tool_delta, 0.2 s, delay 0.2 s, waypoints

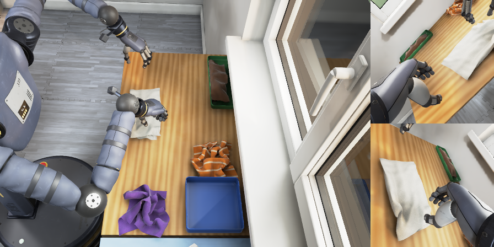R -76 1022 766, 2 100 1, 67 -2 75, 36, tips 15 22 125, 21 72 126, 4 72 126, -13 73 122, -28 75 110. L -151 994 1038, 0 100 -3, -97 1 25, 56, tips 15 -12 124, 21 -82 125, 4 -82 125, -13 -83 122, -27 -85 109. Base. Camera 1846, 4 80 59, 100 -5 0

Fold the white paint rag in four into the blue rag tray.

R510504494500500489508t500493500i500507500m500507500r500507500l500507500 L500500500500500500501t500500500i500500500m500500500r500500500l500501500 B500500500
